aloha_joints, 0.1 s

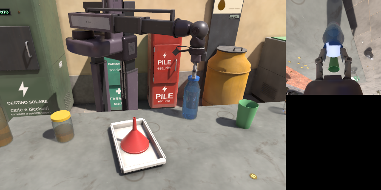R joints -91 158 158 0 -90 -20, 41 795 219, 0 1 -100, -93 -36 -1, 34. Torso joints 773. Camera 833 1132 520, -70 -56 -44, -63 78 0
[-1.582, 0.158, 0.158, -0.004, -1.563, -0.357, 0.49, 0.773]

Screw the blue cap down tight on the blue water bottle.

[-1.583, 0.158, 0.158, -0.005, -1.568, 0.034, 0.36, 0.771]
